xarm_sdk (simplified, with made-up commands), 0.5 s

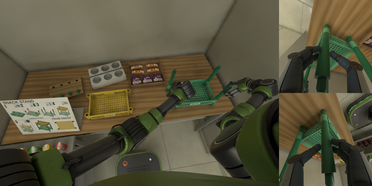R 473 -676 213, 23 43 -87, -87 50 2, 23, tips 0 -20 143, 12 22 145, -12 19 147. L 486 -339 215, 8 -30 -95, 95 31 -2, 22, tips 0 19 144, 12 -20 145, -12 -21 146. Base. Camera 102 -16 973, 50 -7 -86, -14 -99 0
right.set_servo_cartesian([473.0, -676.0, 212.9, 178.5, 29.2, -120.7])
right.set_gripper_position(155)
right.move_thumb(0.0, -19.5, 143.2)
right.move_index(11.5, 21.7, 145.5)
right.move_middle(-11.5, 19.4, 146.6)
left.set_servo_cartesian([485.6, -339.2, 214.8, -178.8, 18.0, 108.5])
left.set_gripper_position(151)
left.move_thumb(0.0, 19.0, 143.7)
left.move_index(11.5, -20.2, 145.1)
left.move_middle(-11.5, -20.6, 145.7)
base.move(0.0, 0.0, 0.0)

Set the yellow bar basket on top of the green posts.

right.set_servo_cartesian([467.9, -679.6, 228.0, 178.7, 29.1, -120.6])
right.set_gripper_position(335)
right.move_thumb(0.0, -33.8, 145.5)
right.move_index(11.5, 32.9, 146.6)
right.move_middle(-11.5, 33.8, 146.4)
left.set_servo_cartesian([483.0, -333.5, 227.6, -179.0, 18.0, 108.5])
left.set_gripper_position(338)
left.move_thumb(0.0, 34.2, 145.0)
left.move_index(11.5, -33.5, 146.6)
left.move_middle(-11.5, -33.4, 146.2)
